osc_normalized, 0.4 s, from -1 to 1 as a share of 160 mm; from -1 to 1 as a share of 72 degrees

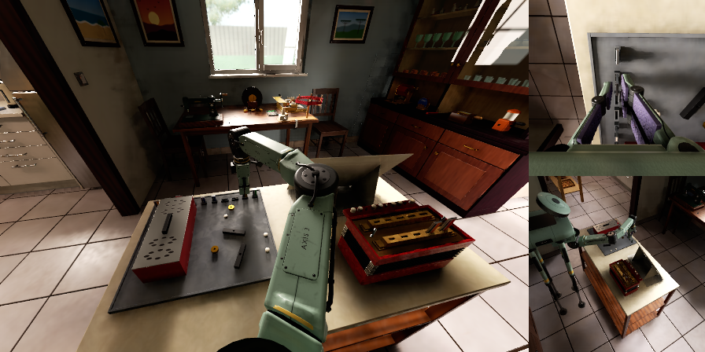R 860 -1 67, 0 0 -100, -100 -7 0, 14. Base. Camera 243 -12 571, 81 -11 -58, -13 -99 0

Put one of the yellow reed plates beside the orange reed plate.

[0.001, -0.001, -0.032, 0.000, 0.000, 0.000, 1.00, 0.000, 0.000, 0.000]
